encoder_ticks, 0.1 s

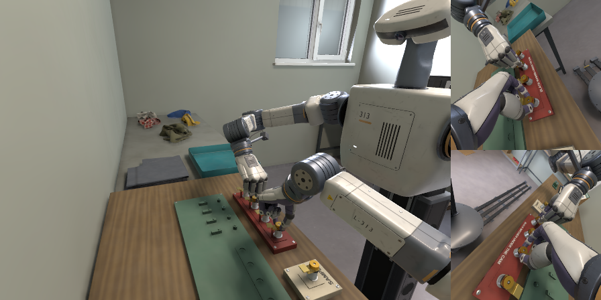R joints 63 54 -66 115 101 -70 -43, 429 -133 59, 0 0 -100, -12 99 0, 4, tips 13 33 124, 16 60 125, 6 44 71, -10 40 62, -21 40 55. L joints 61 35 -66 116 77 -69 -10, 432 8 61, 0 0 -100, -12 99 0, 5, tips 16 -32 124, 17 -60 125, 6 -44 70, -9 -40 63, -21 -39 56. Torso joints 659. Base. Camera 740 439 457, -32 -88 -35, -94 34 0
2760,2661,1296,3352,3194,1257,1554,4,13,33,124,16,60,125,6,44,71,-10,40,62,-21,40,55,2742,2445,1299,3368,2924,1261,1935,5,16,-32,124,17,-60,125,6,-44,70,-9,-40,63,-21,-39,56,659,0,0,2048

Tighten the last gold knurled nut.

2768,2685,1280,3385,3155,1305,1650,0,17,52,117,18,42,118,6,44,68,-10,40,60,-21,40,54,2748,2436,1300,3339,2988,1248,1827,0,17,-49,117,19,-41,117,6,-44,68,-10,-40,60,-20,-39,54,659,0,0,2048
